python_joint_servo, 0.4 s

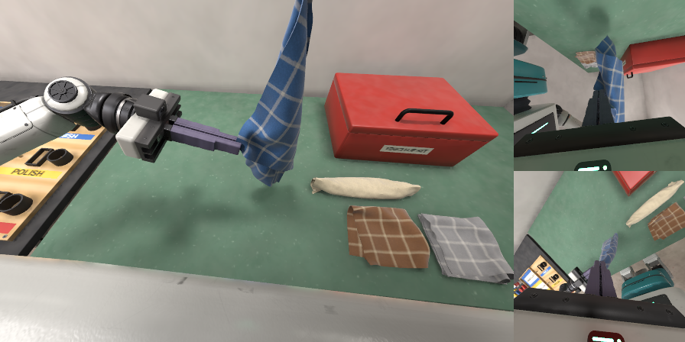R joints 133 18 -89 69 132 -101 -72, 429 -30 1235, 4 28 -96, -73 -65 -22, 2. L joints 49 69 -50 121 141 -49 -66, 370 72 1025, -1 -96 -26, 100 -1 0, 2. Torso joints 310. Base. Head 6 54. Camera 142 7 1268, 58 6 -81, 10 -99 0
right.servo_j([2.323, 0.319, -1.557, 1.198, 2.300, -1.768, -1.249])
right.gripper.move(0.002)
left.servo_j([0.852, 1.197, -0.881, 2.110, 2.458, -0.863, -1.149])
left.gripper.move(0.002)
torso.move(0.310)
base.move(0.000, 0.000, 0.000)
head.move(0.101, 0.949)

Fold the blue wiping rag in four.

right.servo_j([2.332, 0.341, -1.567, 1.265, 2.321, -1.744, -1.105])
right.gripper.move(0.000)
left.servo_j([0.952, 1.266, -0.872, 2.104, 2.446, -0.974, -1.062])
left.gripper.move(0.000)
